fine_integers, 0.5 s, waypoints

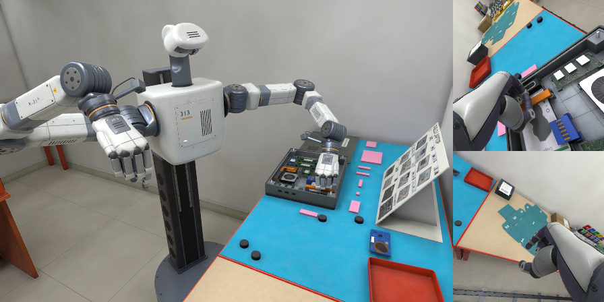R 458 -340 338, 0 0 -100, 98 18 0, 15, tips 15 25 125, 15 68 125, 6 43 74, -10 41 66, -22 39 60. L 452 309 39, 0 0 -100, -46 89 0, 0, tips 18 -40 106, 19 -50 107, 7 -43 69, -10 -40 61, -21 -40 55. Base. Camera 991 -495 628, -74 53 -41, 60 80 -5
45821,-34042,33770,20132,24101,31,1528,1462,2528,12465,1542,6803,12534,632,4311,7432,-981,4052,6636,-2156,3900,6003,45160,30877,3930,7467,-30503,65,0,1777,-4045,10570,1947,-5007,10668,675,-4350,6898,-969,-4025,6136,-2070,-3984,5549,0,0,0

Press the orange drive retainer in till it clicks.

46018,-33977,33699,20140,24110,4,1520,1469,2581,12480,1497,6768,12547,627,4322,7454,-982,4055,6649,-2139,3898,5953,45204,31015,2300,7453,-30441,-27,0,2074,-6150,9078,2385,-3233,9304,684,-4459,6287,-1057,-4196,5641,-2118,-4086,5153,4,-7,2
